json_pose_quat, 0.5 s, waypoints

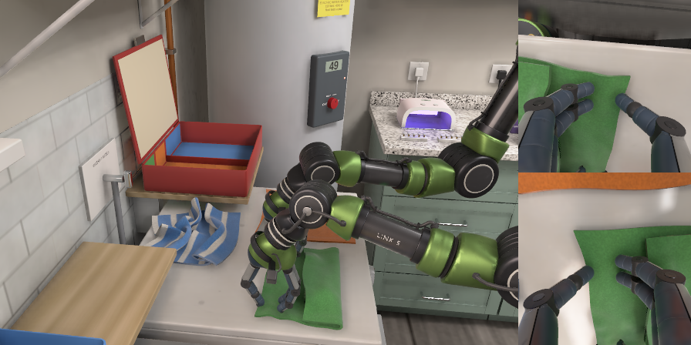R 614 -82 22, 0 0 -100, -100 1 0, 25, tips 0 -22 146, 12 21 146, -12 21 147. L 621 89 23, 0 0 -100, 100 0 0, 25, tips 0 22 146, 12 -21 146, -12 -21 147. Base. Camera 561 791 628, 11 -90 -42, -99 -13 1
{"right": {"position": [0.614, -0.082, 0.022], "rotation": [0.001, 0.705, -0.710, 0.000], "gripper": 0.025, "thumb": [0.000, -0.022, 0.146], "index": [0.012, 0.021, 0.146], "middle": [-0.012, 0.021, 0.147]}, "left": {"position": [0.621, 0.089, 0.023], "rotation": [0.000, 0.708, 0.706, -0.001], "gripper": 0.025, "thumb": [0.000, 0.022, 0.146], "index": [0.012, -0.021, 0.146], "middle": [-0.012, -0.021, 0.147]}, "base": [0.000, 0.000, 0.000]}

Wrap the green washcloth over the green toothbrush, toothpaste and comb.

{"right": {"position": [0.613, -0.082, 0.019], "gripper": 0.026, "thumb": [0.000, -0.021, 0.145]}, "left": {"position": [0.621, 0.089, 0.018], "rotation": [0.001, 0.708, 0.706, -0.001], "index": [0.012, -0.020, 0.146], "middle": [-0.012, -0.020, 0.147]}}
